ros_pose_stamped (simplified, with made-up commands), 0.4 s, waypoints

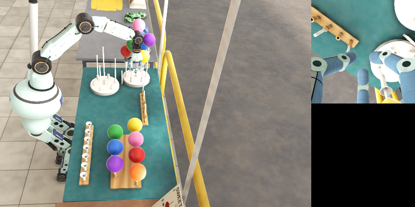R 574 1 239, -2 1 -100, 3 100 0, 24, tips 0 -20 146, 17 10 147, -17 10 146. Base. Camera 143 -1703 1435, 26 72 -65, 96 -27 8
pose: {position: {x: 0.5744, y: 0.0013, z: 0.2387}, orientation: {x: -0.013, y: -1.000, z: -0.002, w: 0.009}}
gripper: {position: 0.0238}
thumb: {thumb_x: 0.0000, thumb_y: -0.0202, thumb_z: 0.1464}
index: {index_x: 0.0172, index_y: 0.0097, index_z: 0.1465}
middle: {middle_x: -0.0170, middle_y: 0.0099, middle_z: 0.1464}
base: {forward: 0.0000, left: 0.0000, turn_left: 0.000}

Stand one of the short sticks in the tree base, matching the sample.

pose: {position: {x: 0.6369, y: -0.0165, z: 0.1553}, orientation: {x: -0.007, y: -1.000, z: 0.002, w: -0.001}}
gripper: {position: 0.0242}
thumb: {thumb_x: 0.0000, thumb_y: -0.0203, thumb_z: 0.1464}
index: {index_x: 0.0175, index_y: 0.0106, index_z: 0.1465}
middle: {middle_x: -0.0171, middle_y: 0.0100, middle_z: 0.1463}
